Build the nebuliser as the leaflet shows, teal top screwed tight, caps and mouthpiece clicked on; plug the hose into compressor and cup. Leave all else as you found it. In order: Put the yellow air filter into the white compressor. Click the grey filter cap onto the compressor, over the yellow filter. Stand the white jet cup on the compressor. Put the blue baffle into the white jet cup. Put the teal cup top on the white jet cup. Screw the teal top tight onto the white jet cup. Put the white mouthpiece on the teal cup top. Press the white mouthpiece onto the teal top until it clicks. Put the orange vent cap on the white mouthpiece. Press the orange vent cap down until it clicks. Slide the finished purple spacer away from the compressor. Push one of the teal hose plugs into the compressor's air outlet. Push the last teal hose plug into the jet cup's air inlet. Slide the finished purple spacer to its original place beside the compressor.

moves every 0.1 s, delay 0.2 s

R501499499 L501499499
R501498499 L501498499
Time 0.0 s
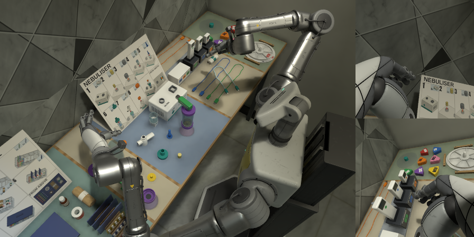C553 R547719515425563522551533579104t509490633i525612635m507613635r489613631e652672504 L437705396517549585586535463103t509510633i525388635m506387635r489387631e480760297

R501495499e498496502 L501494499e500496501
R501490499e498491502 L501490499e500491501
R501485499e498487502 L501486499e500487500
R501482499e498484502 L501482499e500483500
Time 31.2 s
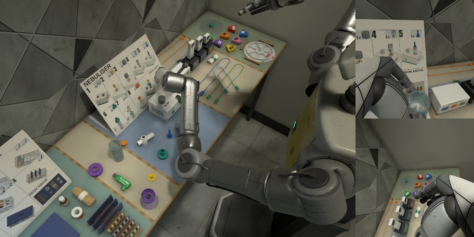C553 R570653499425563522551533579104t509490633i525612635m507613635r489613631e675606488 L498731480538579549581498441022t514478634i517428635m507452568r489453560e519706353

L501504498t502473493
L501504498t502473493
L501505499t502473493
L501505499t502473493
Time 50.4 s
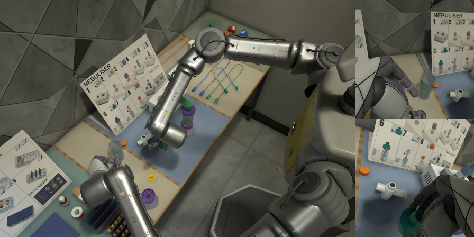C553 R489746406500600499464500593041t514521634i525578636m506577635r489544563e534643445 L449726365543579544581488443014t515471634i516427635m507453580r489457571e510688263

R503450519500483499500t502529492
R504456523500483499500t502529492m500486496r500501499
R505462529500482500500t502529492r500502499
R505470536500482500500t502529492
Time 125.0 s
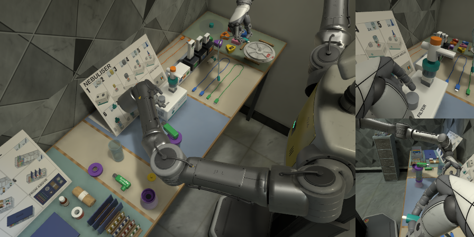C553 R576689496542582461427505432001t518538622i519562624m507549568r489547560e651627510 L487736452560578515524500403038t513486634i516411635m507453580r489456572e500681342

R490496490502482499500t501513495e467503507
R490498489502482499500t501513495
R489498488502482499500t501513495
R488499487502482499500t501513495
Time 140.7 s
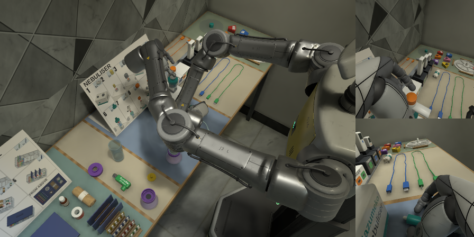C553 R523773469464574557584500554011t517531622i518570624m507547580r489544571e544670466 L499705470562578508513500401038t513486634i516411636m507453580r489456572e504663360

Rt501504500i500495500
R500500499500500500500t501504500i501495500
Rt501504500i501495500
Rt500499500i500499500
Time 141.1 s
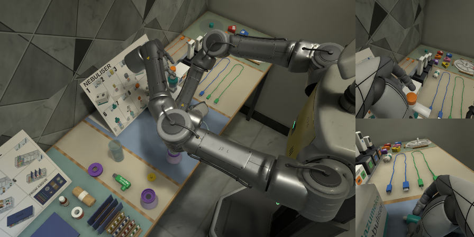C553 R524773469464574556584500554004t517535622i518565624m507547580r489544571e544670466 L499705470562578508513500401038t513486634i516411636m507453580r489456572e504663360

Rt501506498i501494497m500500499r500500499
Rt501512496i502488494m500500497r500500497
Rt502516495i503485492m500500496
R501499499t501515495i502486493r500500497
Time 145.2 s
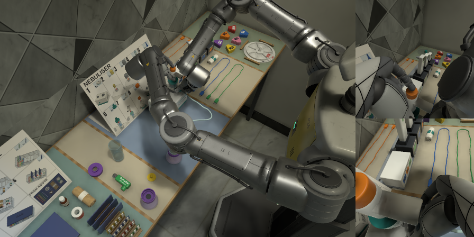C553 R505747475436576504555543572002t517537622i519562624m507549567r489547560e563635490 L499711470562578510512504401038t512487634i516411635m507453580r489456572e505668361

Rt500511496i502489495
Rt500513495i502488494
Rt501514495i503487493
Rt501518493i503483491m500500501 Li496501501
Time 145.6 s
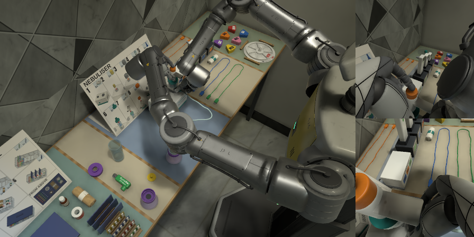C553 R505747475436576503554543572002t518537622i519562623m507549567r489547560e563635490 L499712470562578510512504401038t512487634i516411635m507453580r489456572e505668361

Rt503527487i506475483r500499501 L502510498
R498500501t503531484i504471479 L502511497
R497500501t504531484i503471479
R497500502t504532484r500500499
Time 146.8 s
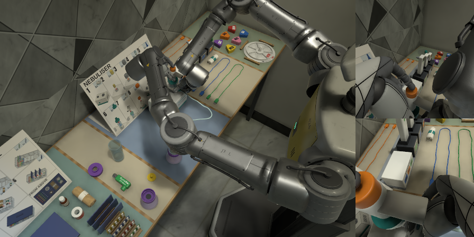C553 R504747475436577503555543572000t518538621i519561622m507549567r489547560e563635490 L499712470562578511512504401039t513487634i516409635m507453580r489456572e505668361

R490501506t504531485 Li497505500
Rt504531485 Li497506500
R494500504t504531485 Li497507500
R497500502t504531485
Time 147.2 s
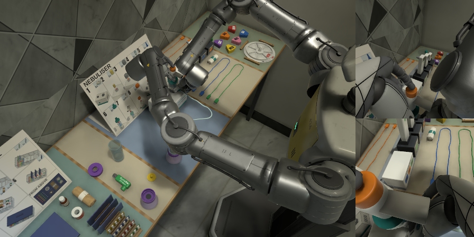C553 R504747476436577504555543572000t518538621i519561622m507549567r489547560e563636490 L499712470562578511512504401039t512487634i516408635m507453580r489456572e506668361

R497500502t504532484 Li497507500
Rt504532484
Rt504532484 Li497506500
Rt504532484
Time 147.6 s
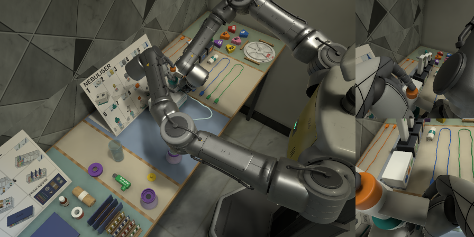C553 R504747475436576504555543572000t518538621i519561622m507549567r489547560e563636490 L499712470562577511512504401038t512487634i516411635m507453580r489456572e505668361

Rt504532484
R495500503t504532484 L502512498
R494500503t504532484 L502514498
R493500504t504532484 L502515497
R491500505t504532484 L502516497
R490500506t504532484
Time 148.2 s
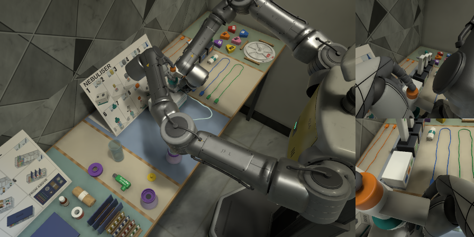C553 R504747475436577503555543572000t518538621i519561622m507549567r489547560e563636490 L499712470562577512512505401038t513487634i517411635m507453580r489456572e506668361

R488501507t504531484 Li495506499
R487501508t504531485
R487501509t504531485 Li495508500
R490500506t504531485 L503515499
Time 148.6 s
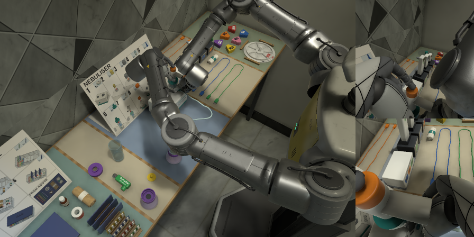C553 R503747476436577504555542572000t518538621i519561622m507549567r489547560e563636490 L499712470562577512512506401039t513487634i517409635m507453580r489456572e506669361

Rt504532484 Li495509500
R496499502t504531484 Li496510500
R500499500t504531484 L504515499i496511500
R500499499t504532484 Li496511500
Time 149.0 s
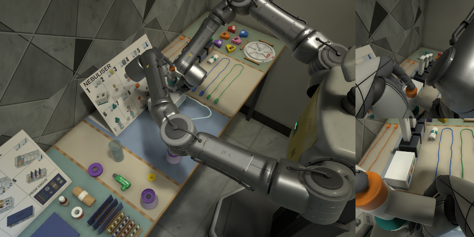C553 R502747477435576504554543572000t518538621i519561622m507549567r489547560e563636490 L498712470562577513513506401039t512487634i516409635m507453580r489456572e505669360

Rt504532484i506472481
Rt504532484 L505515496i496510500
Rt504532483 Li496509500
Rt504532484i506471480
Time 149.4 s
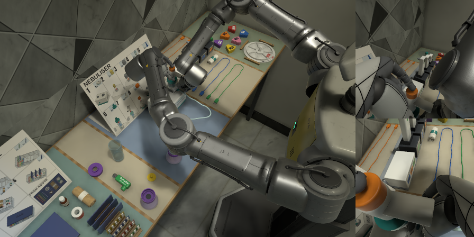C553 R502747477435576504554543572000t518539622i519561622m507549567r489547560e563636491 L498712471562577513512506401038t512487634i516412636m507453580r489456572e505669360

Rt504531484
Rt503524489i505477486
Rt501509497i502491496
R500499500t500499500i501500500 Li496507499
Ri500501500
R499499500
Rt500500499i499500499 Li495506500
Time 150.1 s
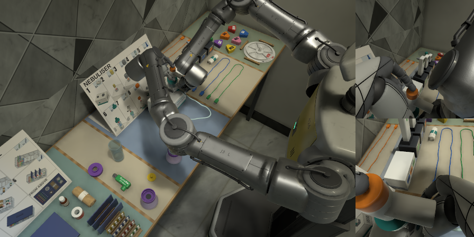C553 R503747476435576504554543572003t517536622i520563623m507549567r489547560e563636491 L499712471562577512512506401037t513486634i516413635m507453580r489456572e505669360

Rt500498499i500502499
Rt499493500i499508500m500499504r500499503 Li495505500
Rt498489500i498512500m500498507r500497506 L503514496
Rt498488501i498509501m500498508r500497507 L503511497496500500500
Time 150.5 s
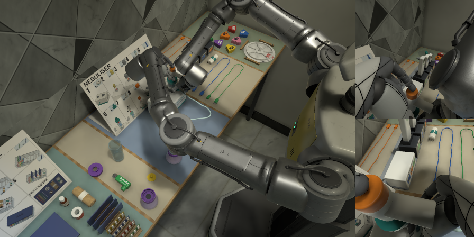C553 R502747477435576504554543572007t517534621i519566622m507548568r489547561e563636491 L498712471562577512512506401037t513486634i516412635m507453580r489456572e505668360

R502498500t498491500m500500507r500498507 L502507498497500500500
R506493499t499494500m500500505r500499505 L502503498498501500500i496505500
R512487499t500498500m500500504 L502499498499501500500i497504500
R522480502t500501500i500499500r500500502e514482507 L502494497499500500500i498502500
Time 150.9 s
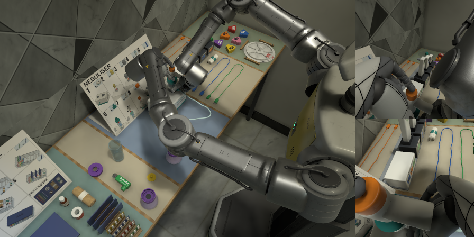C553 R503746477435576503554543572023t515521622i517575623m507547578r489543569e564635491 L498711471562577513512507401036t513486634i514414635m507453580r489456572e505669360

R532476505t500503500e522479512 L502489497
R541480511t501505500e530482517 L502485497i500498500
R546486518e536486520 L503486498i501497500
R546490521e539489520 L502492498i502497500
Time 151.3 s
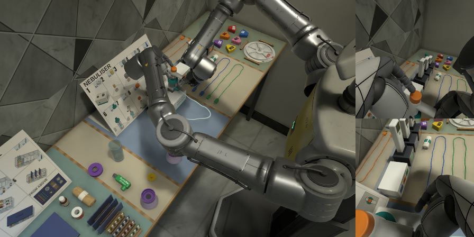C553 R516737480435576503554543572021t515523622i517574623m507546580r489543571e574626497 L498708471562577513512507401036t513486634i514415636m507453580r489456572e504667359

R542492520t500502500e543496521
R531494515e538504518 Li501499500
R519495509e525504511
R509497503
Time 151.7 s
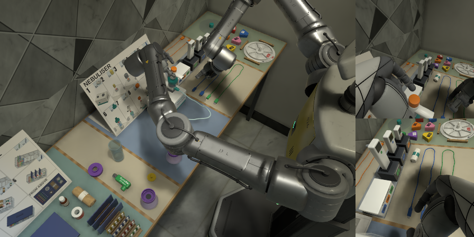C553 R534733489435576503554543572017t516527622i517574623m507546580r489543571e593623506 L498706471562577512512506401038t513486634i516412636m507453580r489456572e504666358

R503499499
hold
hold
L504503497
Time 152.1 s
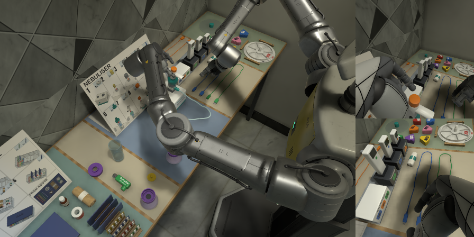C553 R536733489436576503555543572017t516527622i517574623m507546580r489543571e596623507 L498706471562577512512506401038t513487634i516412636m507453580r489456572e504666358

L505507496
L505508495
L505508495
L503507496
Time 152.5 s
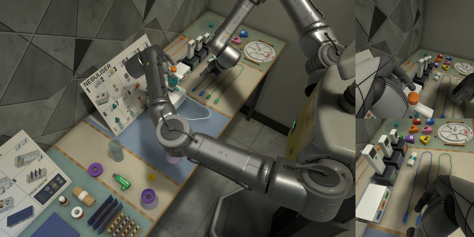C553 R536733490436576503555543572017t516527622i517574623m507546580r489543571e596623507 L499709470562577512512506401038t513487634i516412636m507453580r489456572e503668357

L501504498
L500502499
L499501500
L498500500
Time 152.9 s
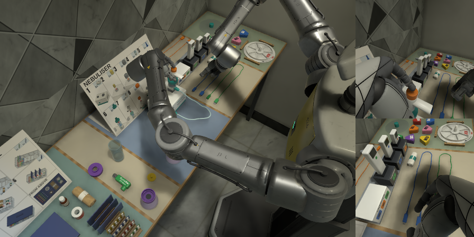C553 R536733490436576503555543572017t516527622i517574623m507546580r489543571e596623507 L500711470562577512512506401038t513487634i516412636m507453580r489456572e503669357

L497499500
L498499500
L498500500
L499501499
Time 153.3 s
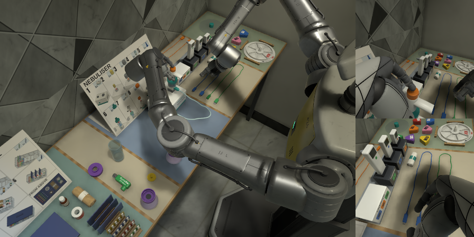C553 R536733490436576504555543572017t516527622i517574623m507546580r489543571e596623507 L498712471562577512512506401038t513487634i516412636m507453580r489456572e505669359

L501502498
L501502498
hold
L502499498
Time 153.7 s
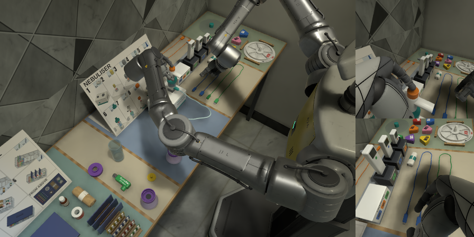C553 R536733489436576504555543572017t516527622i517574623m507546580r489543571e596623507 L497712471562577513512507401038t513487634i517411636m507453580r489456572e505669360

L502496498i498501499
L502493498
L502490498
L502486498i501500500
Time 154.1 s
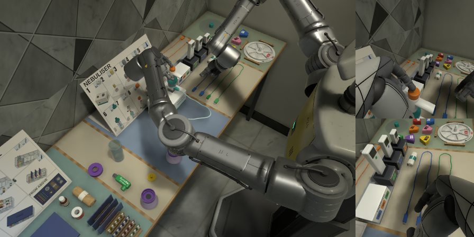C553 R536733490436576503555543572017t516527622i517574623m507546580r489543571e596624507 L497710471562577513512506401038t512487634i515412635m507453580r489456572e505669360

L501483498e501489503
L501488497i501500501e501492503
Le502497504
hold
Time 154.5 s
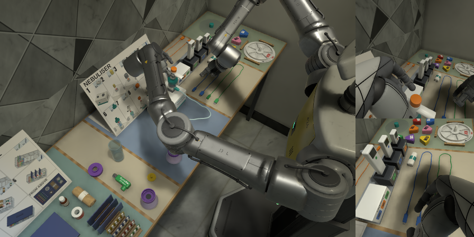C553 R536733490436576503555543572017t516527622i517574623m507546580r489543571e596623507 L497705471562577513512506401038t512487634i516412635m507453580r489456572e504665359

hold
hold
Lt499503501i501496501m500500505
Lt498510501i503491501m499497521
Lt498514501i505483500m498474545
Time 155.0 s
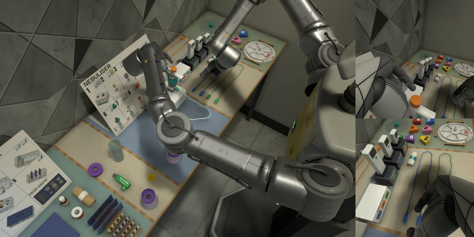C553 R536733490436576503555543572017t516527622i517574623m507546580r489543571e596623507 L497705471562577512512506401041t512489634i517409636m507453584r489456572e504665359

Lt498515499i506484499m500449546
Lt498514498i506489499m501441529
Li504494499m502460509
Li502496499m501481501
